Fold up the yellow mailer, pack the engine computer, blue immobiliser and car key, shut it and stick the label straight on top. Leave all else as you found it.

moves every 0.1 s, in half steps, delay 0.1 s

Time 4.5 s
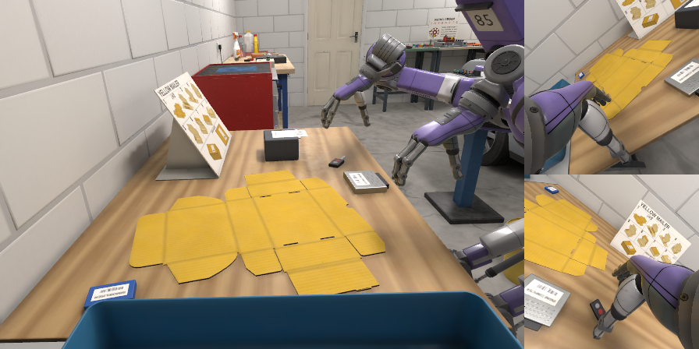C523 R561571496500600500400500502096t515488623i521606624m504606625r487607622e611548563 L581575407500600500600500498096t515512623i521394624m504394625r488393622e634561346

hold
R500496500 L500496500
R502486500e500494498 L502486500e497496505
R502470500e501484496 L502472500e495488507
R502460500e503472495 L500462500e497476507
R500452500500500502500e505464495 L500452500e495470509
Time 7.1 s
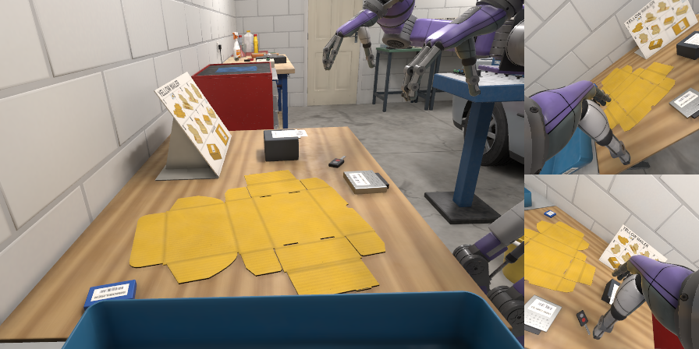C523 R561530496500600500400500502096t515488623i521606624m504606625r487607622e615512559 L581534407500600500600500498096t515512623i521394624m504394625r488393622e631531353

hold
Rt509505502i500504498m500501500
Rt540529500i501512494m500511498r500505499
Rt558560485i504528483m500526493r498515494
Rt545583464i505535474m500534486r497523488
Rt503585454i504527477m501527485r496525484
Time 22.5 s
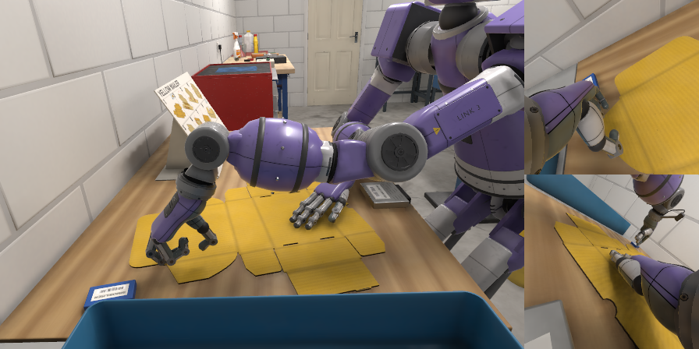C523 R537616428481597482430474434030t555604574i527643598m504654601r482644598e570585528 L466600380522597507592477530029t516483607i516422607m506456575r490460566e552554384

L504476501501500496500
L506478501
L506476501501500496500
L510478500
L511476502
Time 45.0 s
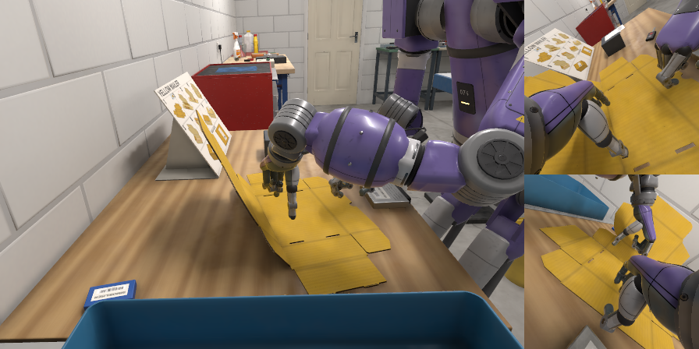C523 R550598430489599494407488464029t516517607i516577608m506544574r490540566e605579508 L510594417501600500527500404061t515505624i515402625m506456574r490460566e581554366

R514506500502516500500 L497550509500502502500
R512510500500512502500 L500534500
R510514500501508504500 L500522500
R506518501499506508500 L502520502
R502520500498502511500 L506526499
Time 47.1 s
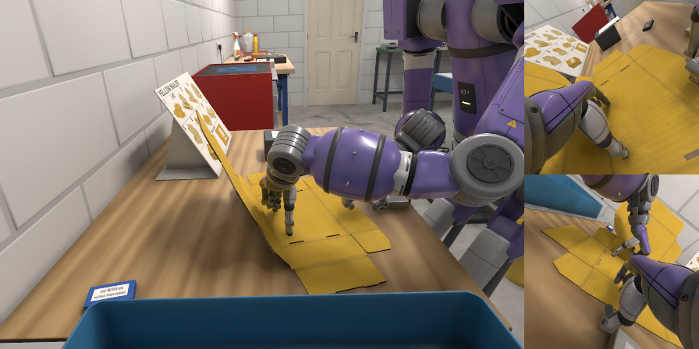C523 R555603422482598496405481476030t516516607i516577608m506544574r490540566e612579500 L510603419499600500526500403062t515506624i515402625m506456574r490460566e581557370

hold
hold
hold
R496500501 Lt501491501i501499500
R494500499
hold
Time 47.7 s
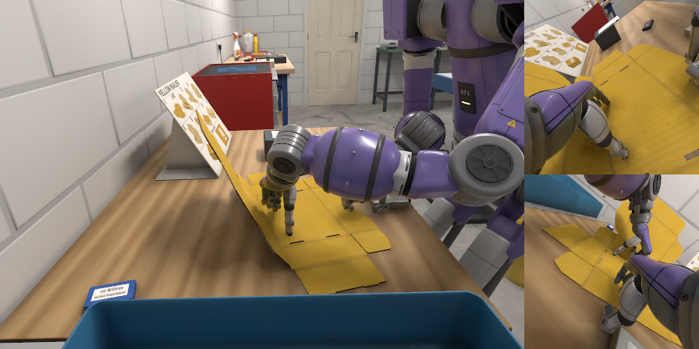C523 R555603422482598495405481476030t516516607i516577608m506544574r490540566e612579500 L510603419499600500526500403063t515506624i515400625m506456574r490460566e581557370

Li500501500
Lt501490502
hold
Li500502501
R496510501 L506530499t501489502
R496520501498500502500
R492520499 Li500502500
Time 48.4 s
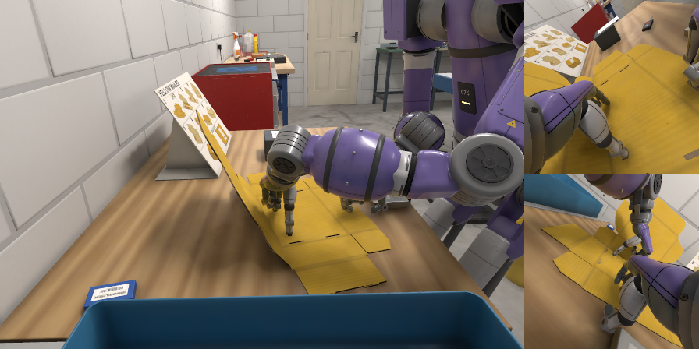C523 R554604422481598495405481476030t516516607i516577608m506544574r490540566e612579500 L510603419499600500525500403063t515506624i515400625m506456574r490460566e581557370

R487510496 Lt502488502i501503500
R483504495 Li501503500
R483504495
R483504497500500502500 Li501504501
R483504497 Lt502487502
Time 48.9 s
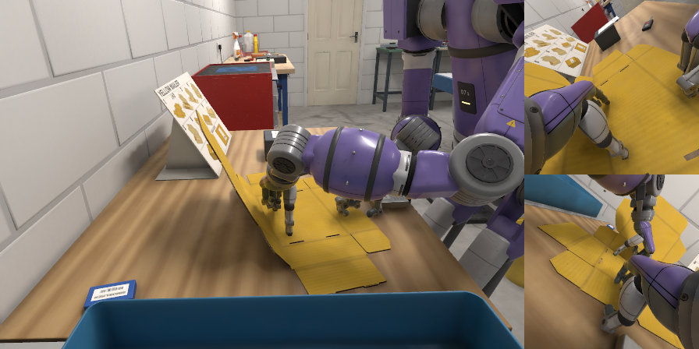C523 R551606421480598495405480476030t516516607i516577608m506544574r490540566e610579500 L510603419499600500525500403063t515506624i515400624m506456574r490460566e581557370

R488502498499500504500t501501500
R489498498497500509500 Li500505502
R491492497496500513500 Li501506502
R491488497496500515500
R489482498496500515500t500504498 Lt503486502
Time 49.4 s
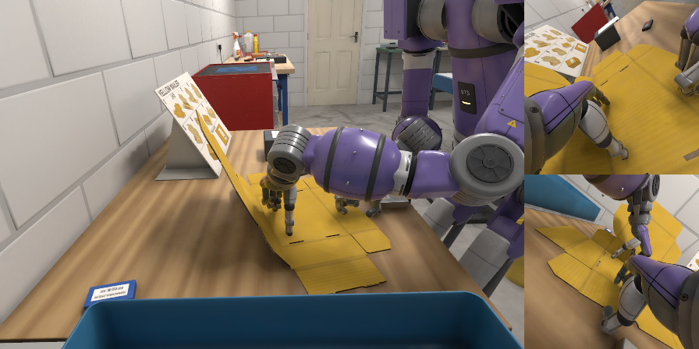C523 R551604421474596494406474476032t516514608i516577608m506544574r490540566e610579500 L510603419499600500525500403063t514506624i515400625m506456574r490460566e581557370

R488478498496500513500
R485478496496502513500t500505497e493500505 Li501506502
R485478496496502515500t499506497
R483478497496500515500 Li501507501
R481478497496500513500t498506497 Lt504489502i501507502
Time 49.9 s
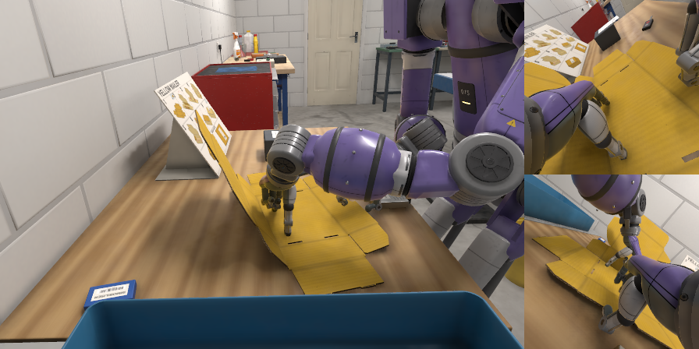C523 R550599421464593491410462478031t517515608i516577608m506544574r490540566e611579502 L509603419499600499525500403063t512506624i514400626m506456574r490460566e581557370

R477478496498500511500 Lt503483503i501515503m500500497r500500497
R473478496497502509500t498506497 Lt504474502i502525503
R469480495t498505497 Lt505468501i503530502m500500497r500500497
R469484495500500502500 Lt506455498i504543499m501500497r500500497
R486492500501500496500t498502498 Lt506462498i504536499m501500497r500500497
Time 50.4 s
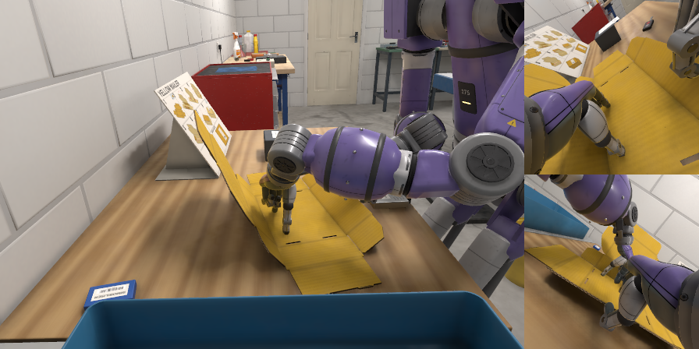C523 R547593420458590489413456479027t517519606i516577608m506544574r490540566e610579501 L509602420498600500525501403050t511498625i513410627m506456571r490460563e581557370

R509500507504500489500t498500499 Lt505476498i503522498m500500497r500500497
R526512508504500485500t500497501 Lt503497500i502504499m500500497r500499497
R529524505504500485500t501496502e513500504 Lt502511501i501495499m500500497r500499497
R521538505504500485500t501496502 Lt501516501i500491500m500500497r500499497
R513542504504500485500 Lt501520501i500488500m500500497r500499498
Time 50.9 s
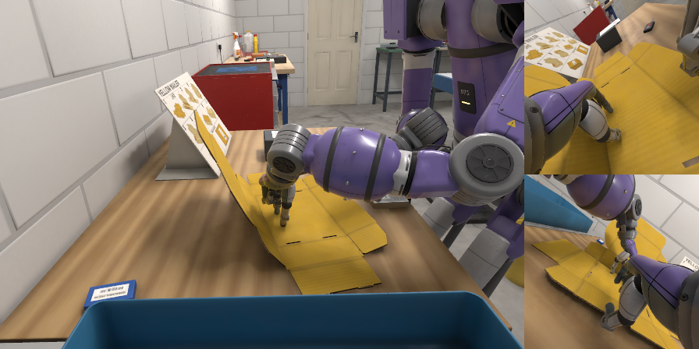C523 R551596421467594492409466478028t516518606i516577608m506544574r490540566e611579501 L509602420498600501525502403021t514475625i515423627m507456566r490459558e581557370

R502544502504500485500t500499500 Lt501522501i500486500m500499498r500499499
R496540499504500487500 Lt501524501i500484499m500499500r500499501
R493528497 Lt501523501i500489499m500500502r500500502
Lt502528498i500492498m500503509r500503507
Lt502530497i500494499r500503507
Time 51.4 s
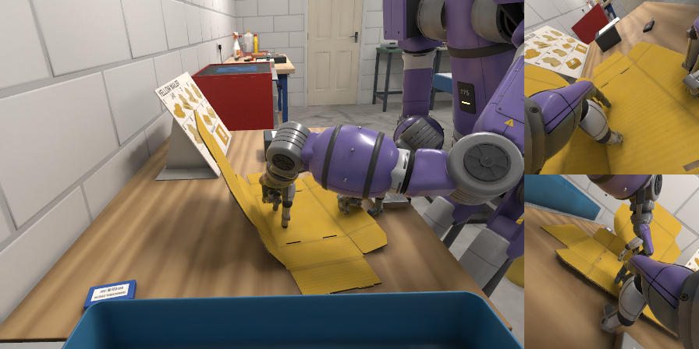C523 R552605422476597494406475477029t516517607i516577608m506544574r490540566e612579501 L509602421499600500525500403037t514483626i515408627m507455564r490458557e581557371

Lt502530495m500500506r500501506
Lt503528495m500498503r500499503
Lt503522494
R498502498 Li501506501r500500501
R498502498 Lt502504498i501507501
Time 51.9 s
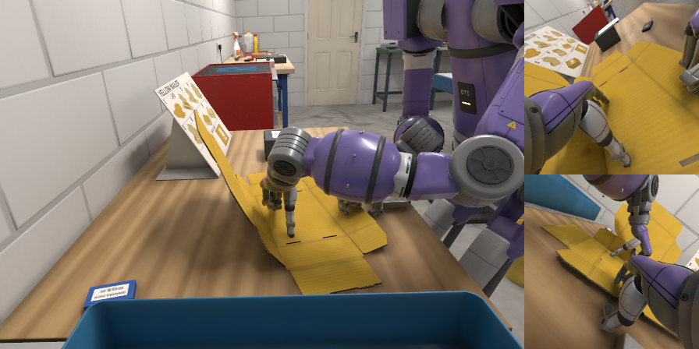C523 R552605421476597494406475477029t516517607i516577608m506544574r490540566e612579500 L510604420499600501525501403074t515516622i514397624m507456574r490460566e582558370

Lt501499500i501507502
Lt501495501i501508502
Lt501493501i501510502
Lt501492501
R496502499 Lt501492501i502512503
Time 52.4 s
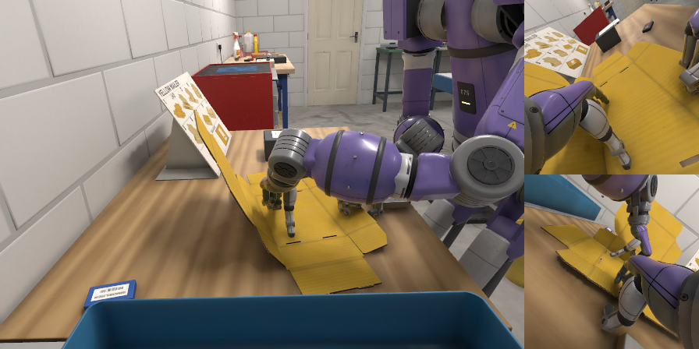C523 R552605421476597494406475477029t516517607i516577608m506544574r490540566e612579500 L510604420499600502525503403075t516517620i514397624m507456574r490460566e582558370

R485500494 Lt500494501i502513503
R476500492500502498500 Lt499497501i501514504
R474500490500504498500 Lt499496501i501516504
R476494492498504502500 Lt500498501i502517504
R479476493498502511500e483500495 Lt500495501i502518503
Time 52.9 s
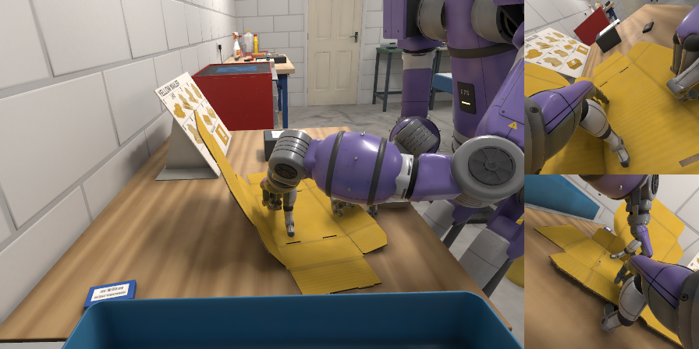C523 R548605420477597495405476478029t516517607i516577608m506544574r490540566e610579498 L510604420498600503525503403073t515514619i514397624m507456574r490460566e582558370

R479462495497500517500 Lt500497501i502518503
R477456494496500523500 Lt500496501i502519503
R472456492494500525500 Lt499497501i502519503
R468458491492500528500 Li502520503
R464462492493500530500 Lt501497502
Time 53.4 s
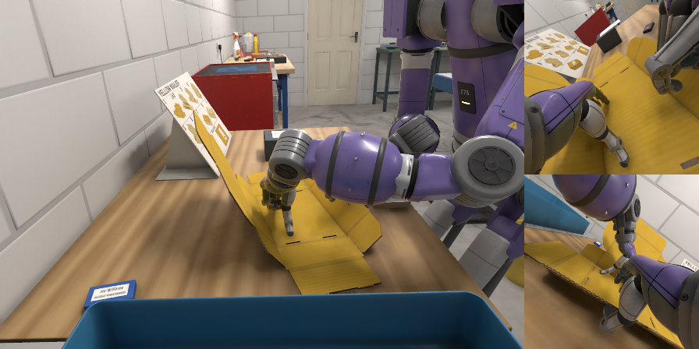C523 R542595418459591491411458480031t516515607i516577608m506544574r490540566e607579497 L510604420498600504525504403072t514514618i514398624m507456574r490460566e582558370

R458472491493500530500t499502499 Li502521503
R452480490493500530500 Lt503497501i502522503
R447490488493500530500t499503499 Lt504498501
R445502489494500527500e462498502 Lt504497501i503523503
R445516489496500523500t499503498 Lt503497501
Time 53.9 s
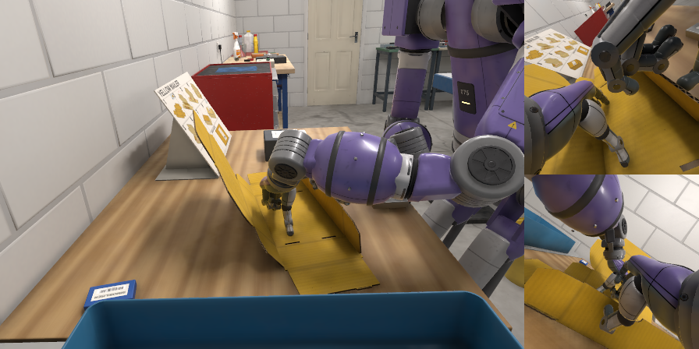C523 R530589415437576486426435483030t516516607i516577608m506544574r490540566e602579498 L509604420498600504525504403071t515514619i514399625m507456574r490460566e582558370

R460516490498498511500 Li503523503
R492496499502500488500 Lt502498501i503524503
R512478510507500470500 Lt500496501
R517476528510498464500 Lt500497501i503524503
R504482548510494462500t500499500 Lt499496501
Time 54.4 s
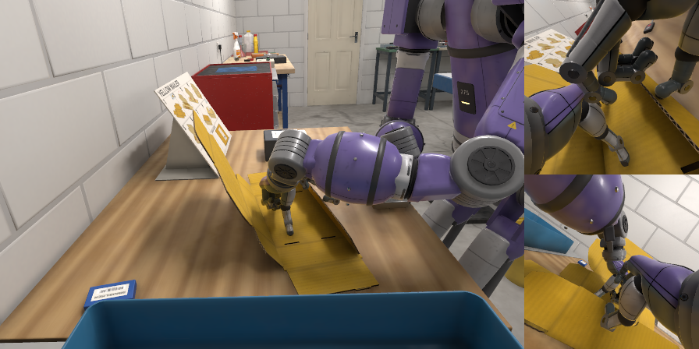C523 R526588415439578486424437483027t516518606i516577608m506544574r490540566e598579497 L509604420498600504525505403070t516513619i515400625m507456574r490460566e582558370

R486490573510488464500t500498500e472496551 Lt502498501i503525503
R471496592511486466500e453490573 Lt498496502
R465500597512484465500t500498500e448482580 Lt502498502
R465500591511480470500t500499500e446474580 Lt499496501
R466502575511474478500e449468582 Lt500498501i503525503
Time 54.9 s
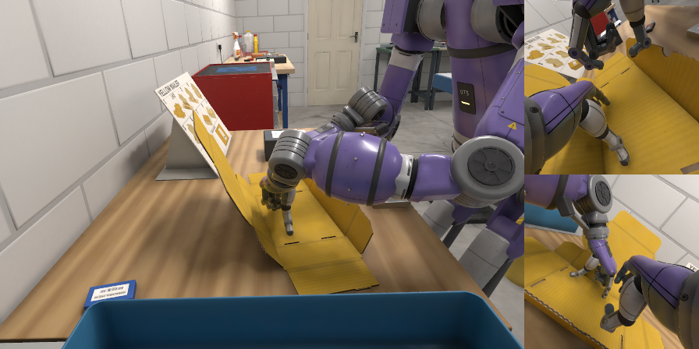C523 R523586437471595490410469468029t516517606i516577608m506544574r490540566e591577511 L509604420498600504526505403069t516513619i515401625m507456574r490460566e582558370

R467506558508470485500e452462579 Lt501499501i503525502
R465508548506466489500 Lt501498501
R465510544507464491500 Lt503498501
R467510544507462491500 Lt501498501
R465510544507462491500 Lt502498502
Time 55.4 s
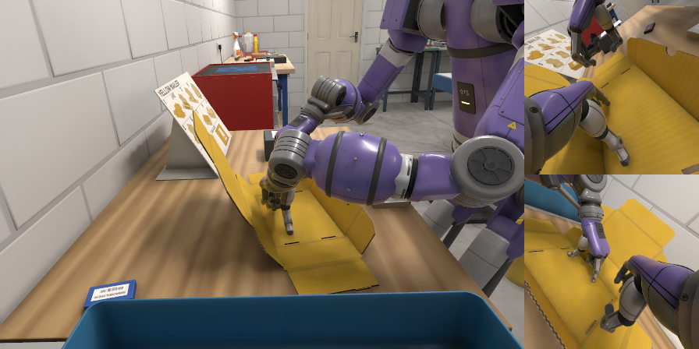C523 R515587452485598491421483441029t516517607i516577608m506544574r490540566e579567531 L509604421498600504526505403069t516513619i515402625m507456574r490460566e582558370

R465512544505462491500 Lt501499501
R465512544505462491500 L509520490t502498501
R465512546505462493500 L508510488t503497501i504524502
R465514546503464495500 L508500488t503499501
R467520546498464500500 L507490491t500498502
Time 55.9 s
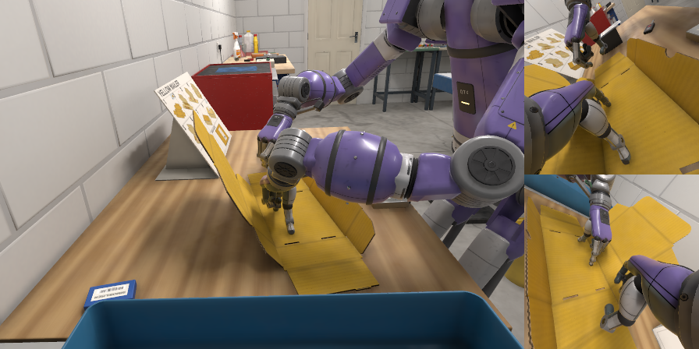C523 R506590464494600493445491417029t516517607i516577608m506544574r490540566e569553544 L510603420499600503526504403064t518511620i516408627m507456574r490460566e582558370

R470526550495464505500 L514486488493502497500t497496503i501513500
R470532554491466508500 L536490470496504499500t496496503i500501500
R469536556489466510500 L548502462498506498500t497497501i497483499
R467538558488464512500 L537514469t499498500i497479498
R461534547488468512500 L516520487i498484498
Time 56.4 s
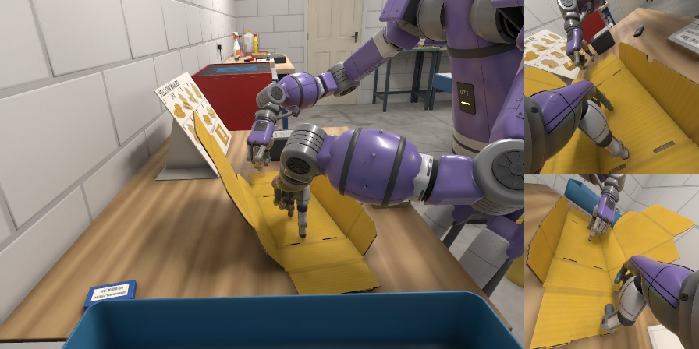C523 R498598478492598484474483405029t516517607i516577608m506544574r490540566e567547548 L517601414500600500523500403057t515506624i517413627m507456574r490460566e587558365

R442530532491476508500 L506524497
R424522509495484505500 L504524499i499496499
R407518489 L504530501
R414514482 L506534501i499496499
R449508488 Li500495499
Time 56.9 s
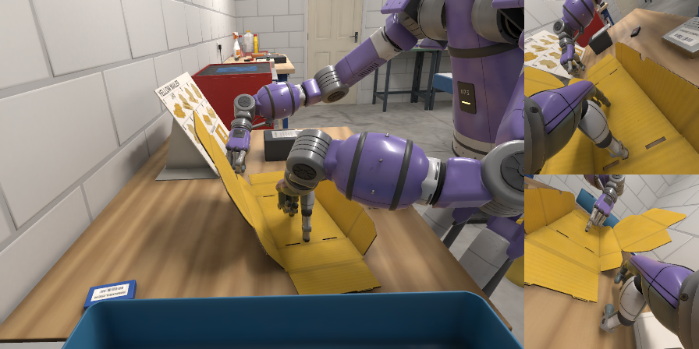C523 R480603481489596476491475404029t516517607i516577608m506544574r490540566e555549534 L518603413499600501522501403061t515506624i515405626m507456574r490460566e589558364

Lt501497501i500494499
hold
L504536499i500493499
L503534495500500498500t502495501
Li501497499
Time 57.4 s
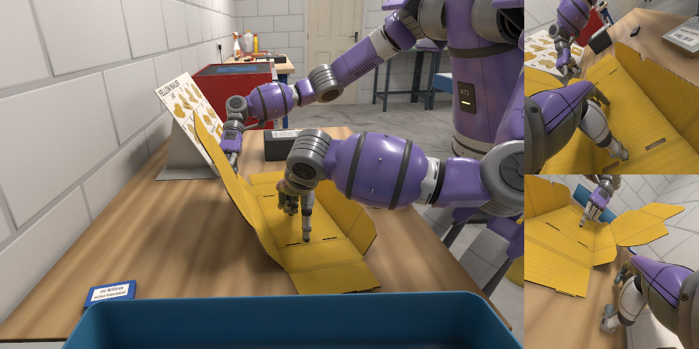C523 R476604481489597477491476403029t516517607i516577608m506544574r490540566e549547527 L518603414499600500522500403064t514508624i514400625m507456574r490460566e589558364

Lt502494501
Li501499499
Lt502494501
R496502501 Li501501500
Lt502493501
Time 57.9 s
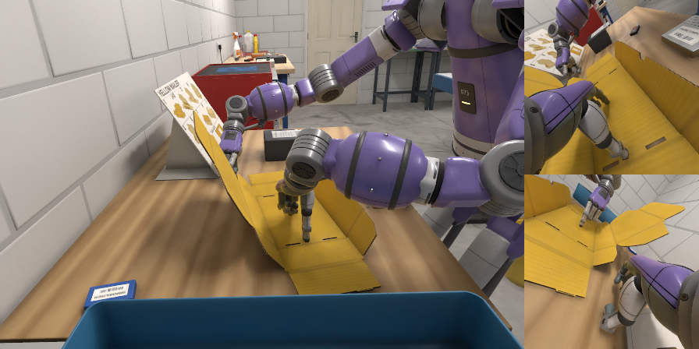C523 R476604481489597477491476403029t516517607i516577608m506544574r490540566e550547527 L518603413499600499522500403065t515507624i515398624m507456574r490460566e589558364

R496500499 Li500502501
Lt502492501i500503501
R497502496 Lt502492502i500504502
R508504476499500494500
R524504449498500488500 Lt502491502i500505501
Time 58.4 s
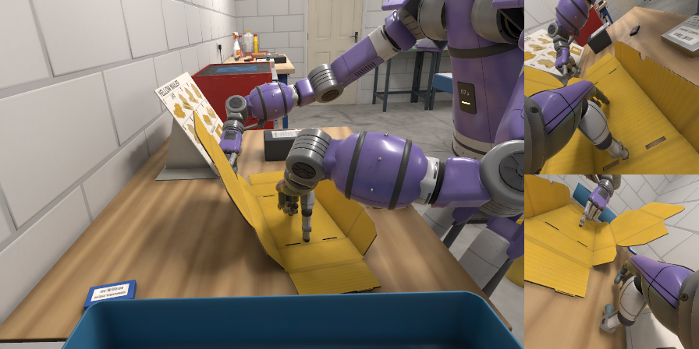C523 R476604481489597477491476403029t516517607i516577608m506544574r490540566e549547527 L518603413499600500522500402064t515507624i515399625m507456574r490460566e589558364

R545504456499502496500
R566504483502504510500 Lt502490502i500505501
R579504501503506520500 Li500506501
R584506494504504524500e585512581 Lt502489502i500507501
R573504478502502522500i500499500e567504560 Li501507501
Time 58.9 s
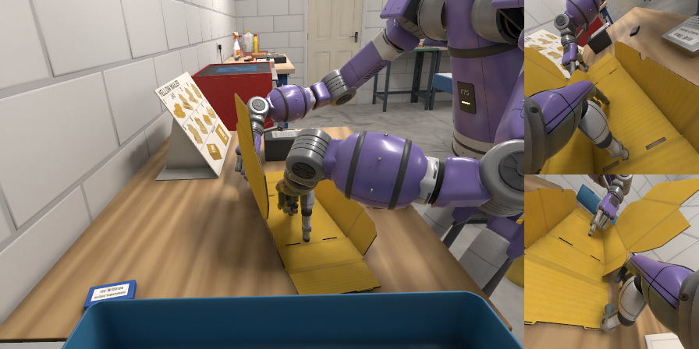C523 R489604474486596478489476404029t516517607i516578607m506544574r490540566e561553537 L518603413499600500522500402065t515507624i515399625m507456574r490460566e589558364

R561500465500502514500i500499500 Lt503488502
R547498454 Lt503487502i501508502
R531498444501500504500
R516496437 Li501509502
R502498437 Lt503486502i501510502
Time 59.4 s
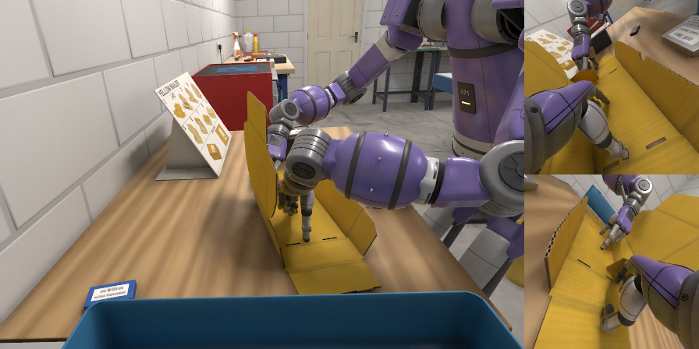C523 R504604463473594479489476404029t516517607i516577608m506544574r490540566e572554545 L518603413499600500522500402064t515507624i515399624m507456574r490460566e589558364

R488498439
R479498447 Li500511503
R475500460i500501500 Li500512503
R477502471
R495500497 Li501513502
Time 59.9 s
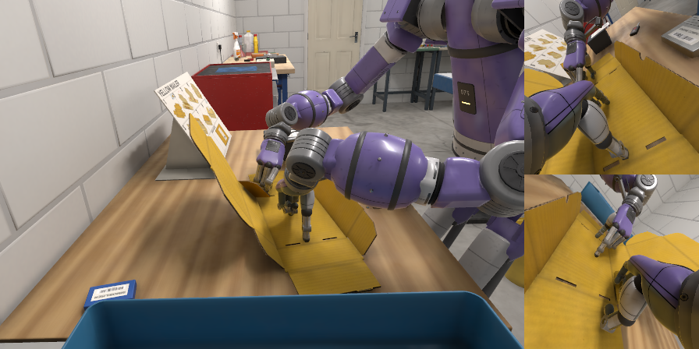C523 R500603450473594479490476404029t516517607i516577607m506544574r490540566e567558535 L518603413499600500522500402064t515507624i515399625m507456574r490460566e589558364

R523496527i500501500 Lt503485502
R541494550
R547494563500500498500 Li500514502
R538496581499498496500 Lt502484503
R528498597499498494500
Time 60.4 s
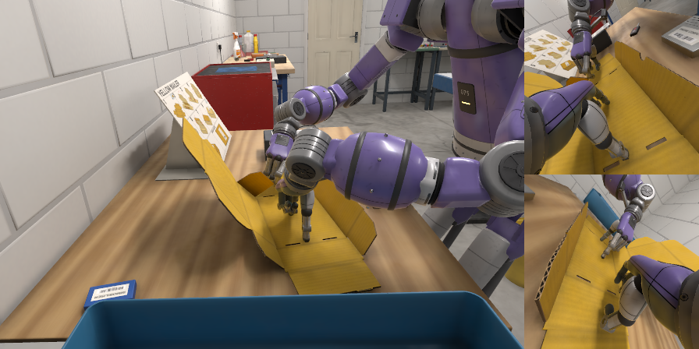C523 R509601460474594479489476404029t516517607i516578607m506544574r490540566e572556543 L518603413499600500522500402065t515507624i515400625m507456574r490460566e589558364

R529502603 Li501515503
R539506599500500500500
R552508593 Li501515503
R561508583501500504500
R577512558 Li501516502
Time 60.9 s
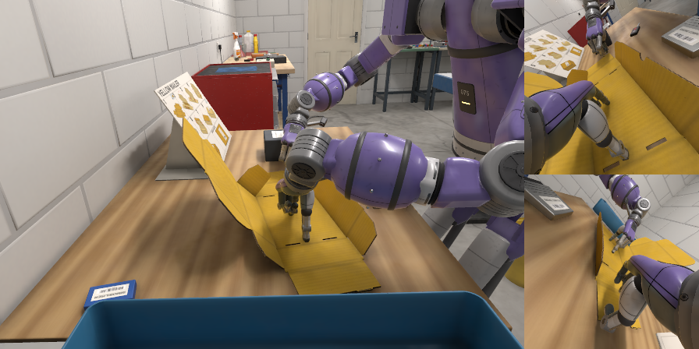C523 R518602484474594479490475404029t516517607i516578607m506544574r490540566e585542562 L518603413499600500522500402064t515507624i515400625m507456574r490460566e589558364

R591514534 Lt502483502
R570512492
R536508458 Li501516502
R487506447 Li501516502
R448504456 Li501516502
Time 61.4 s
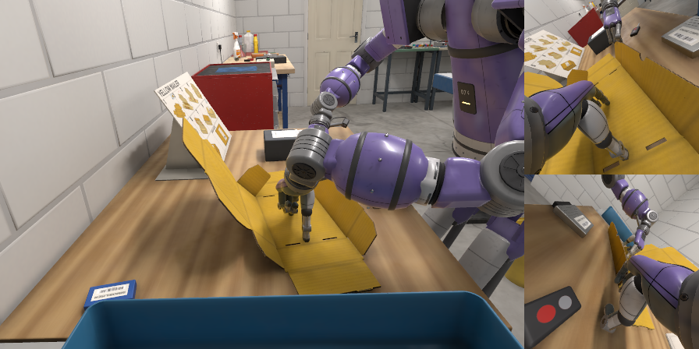C523 R536604487473594479490475404029t516517607i516578607m506544574r490540566e593531569 L518603413499600500522501403064t515507624i515401625m507456574r490460566e589558364

R435502462502500498500 Lt503482503
R434500458501500496500
R447500452
R462500441500502500500 L506534497i501515502
R481498436 Li501514502
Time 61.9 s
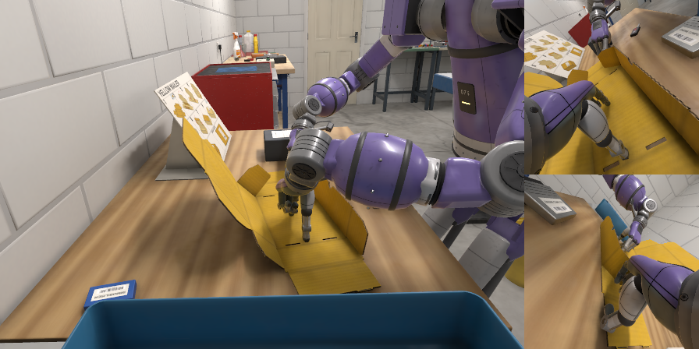C523 R521604475475594479490476403029t516517607i516578607m506544574r490540566e585546559 L518603413499600501522501402062t515507624i515403625m507456574r490460566e589558364

R497496434i499500500
R514496439
R527498443
R533498456 Li501513502
R537500465
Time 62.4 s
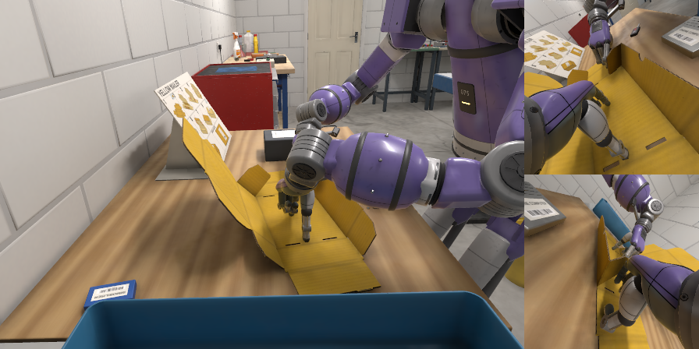C523 R523603461474594479489476404029t516517607i516578607m506544574r490540566e582555550 L518603413499600501522501402062t515507624i515403625m507456574r490460566e589558364

R531502479i500499500
R520502488
R487498504
R450494518 Li501512502
R427494535 Lt503483502
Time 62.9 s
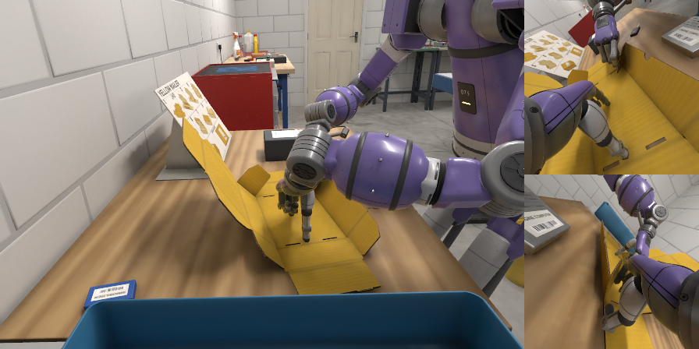C523 R527602457474594479489476404029t516517607i516577607m506544574r490540566e585557549 L518603413499600500522501403062t515506624i515403626m507456574r490460566e589558364

R425494547500498498500i500501500
R433496562501494494500
R441494575505490491500 Li501512502
R455494570508482488500 Lt503483502
R465492561514474486500 Li501511502
